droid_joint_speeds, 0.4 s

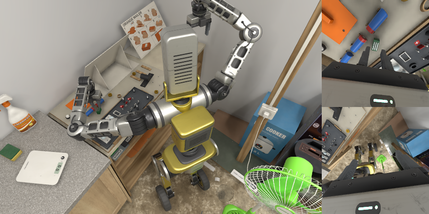R joints 164 43 -121 89 -39 116 -137, 317 -250 438, 0 0 -100, 0 -100 0, 110. L joints 63 65 -55 96 -100 101 -3, 442 376 81, 0 -1 -100, -49 -87 0, 31. Torso joints 377. Base. Camera -504 320 1088, 58 -23 -78, -43 -90 -6

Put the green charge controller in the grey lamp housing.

[0.00, 0.00, 0.00, 0.00, 0.00, 0.00, 0.00, 0.00, -0.02, -0.01, -0.01, -0.03, -0.01, -0.03, 0.00, 0.72, 0.000, 0.000, 0.000, 0.000]
